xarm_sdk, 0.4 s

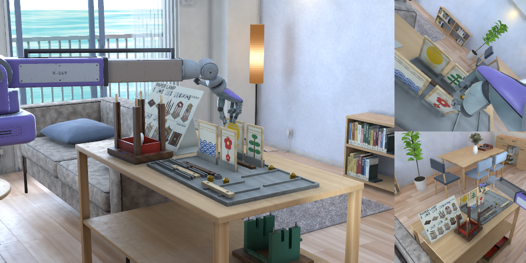R 852 -189 981, 0 0 -100, 100 2 0, 20, tips 15 30 122, 23 65 123, 6 65 123, -9 32 78, -18 32 70. Base. Camera -448 -1935 1399, 54 82 -21, 83 -55 -1
arm.set_servo_cartesian([852.2, -188.7, 980.9, -179.8, -0.1, 91.4])
arm.set_gripper_position(179)
arm.move_thumb(15.0, 30.4, 122.1)
arm.move_index(23.4, 64.8, 123.2)
arm.move_middle(6.2, 65.3, 123.2)
arm.move_ring(-8.5, 31.6, 78.1)
arm.move_little(-18.3, 32.1, 70.1)
base.move(0.0, 0.0, 0.0)

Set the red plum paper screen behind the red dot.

arm.set_servo_cartesian([851.3, -187.5, 967.5, -179.8, -0.1, 91.3])
arm.set_gripper_position(180)
arm.move_thumb(15.1, 30.2, 122.1)
arm.move_index(23.4, 64.5, 123.0)
arm.move_middle(6.2, 64.9, 123.1)
arm.move_ring(-8.5, 31.4, 77.3)
arm.move_little(-18.1, 32.2, 70.6)
base.move(0.0, 0.1, 0.0)
